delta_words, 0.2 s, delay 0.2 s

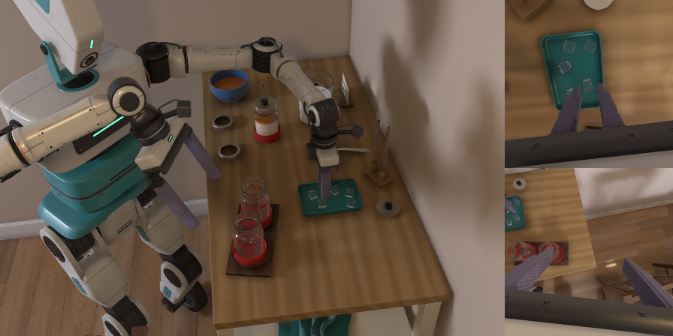R -162 791 788, 41 90 -11, -26 0 -97, 128. L 112 1087 1090, 0 100 0, 13 0 -99, 29. Base. Camera 1163, -5 67 74, 100 8 0

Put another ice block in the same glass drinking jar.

R right 0 L left 4 down 30 away 2 tipaway 0 B500500500
